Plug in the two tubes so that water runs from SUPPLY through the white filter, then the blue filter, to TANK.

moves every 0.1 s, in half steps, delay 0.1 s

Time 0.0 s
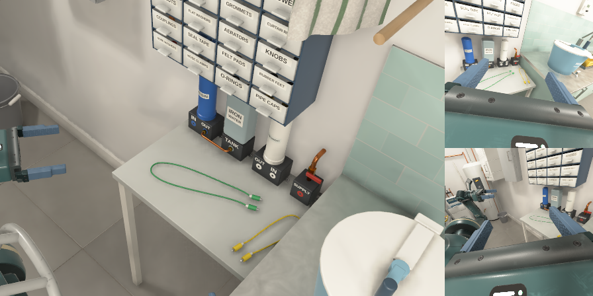C545 R493671333474507596596496527110e527739270 L426683424593511534534502406110e358744435

hold
B500501499
B501504496
B503508492
B505513487
B506517483
B507521479
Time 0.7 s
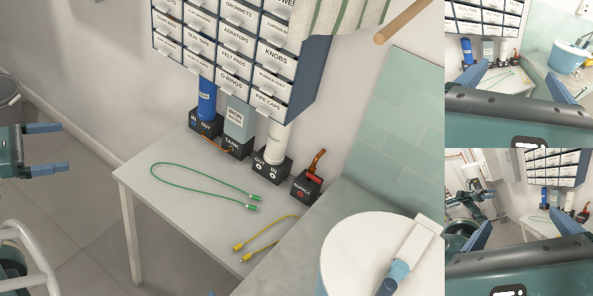C545 R493671334476507597597496525110e526739270 L428683427594511532532502405110e360744439

B508524476
B510528473
B511530470
B512533467
B512534465
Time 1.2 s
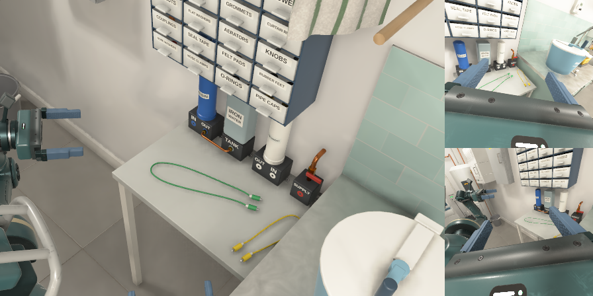C545 R491671340485507599599496515110e518739274 L435683439597511523523502403110e369744457

B513536464
B514537463
B514538462
B514538462
B514538462
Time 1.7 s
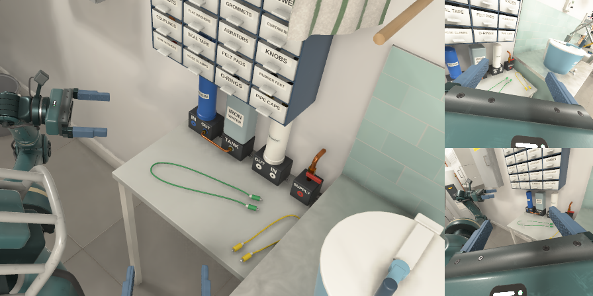C545 R489671349498507600600496502110e507739280 L448683454599511510510502400110e384744481

B514537463
B513536464
B512534466
B511532468
B511530470
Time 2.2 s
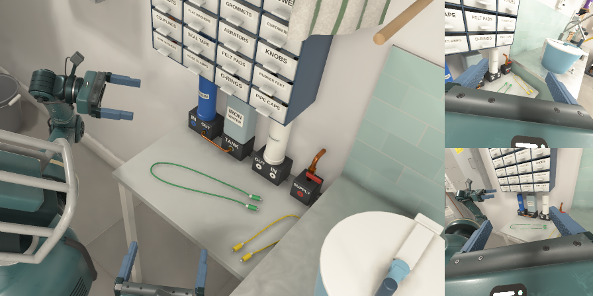C545 R489671359512507599599496488110e497739287 L462683469599511496496501400110e403744504

B510527473
B508523477
B507519481
B506516484
B504512488
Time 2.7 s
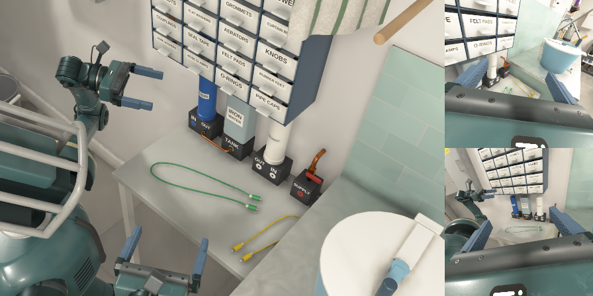C545 R490671365521507597598496479110e491739293 L473683477599511487486502401110e418744518

B502508492
hold
hold
hold
hold
